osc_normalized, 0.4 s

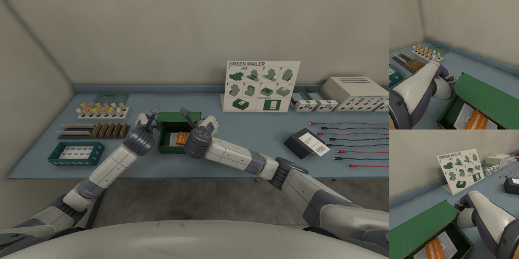R 532 -28 165, 61 31 -72, 55 -82 11, 0, tips 18 42 123, 20 60 127, 4 52 125, -12 49 120, -28 50 109. L 539 170 166, 58 -36 -73, -63 -77 -11, 0, tips 17 -40 124, 17 -56 127, 5 -51 124, -12 -45 120, -27 -49 110. Base. Head 0 52. Camera 123 -1 637, 62 0 -79, 0 -100 0

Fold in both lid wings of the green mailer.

[-0.139, -0.017, -0.176, -0.029, -0.370, 0.043, 1.00, -0.010, -0.005, 0.006, 0.000, 0.000, 0.000, 0.000, 0.000, 0.000, 0.000, 0.000, 0.000, 0.000, 0.000, 0.000, -0.134, 0.031, -0.173, -0.006, -0.374, -0.039, 1.00, -0.012, 0.002, 0.004, 0.001, 0.007, -0.004, 0.000, 0.000, 0.000, 0.000, 0.000, 0.000, 0.000, 0.000, 0.000, 0.000, 0.000, 0.000, 0.000, 0.000]
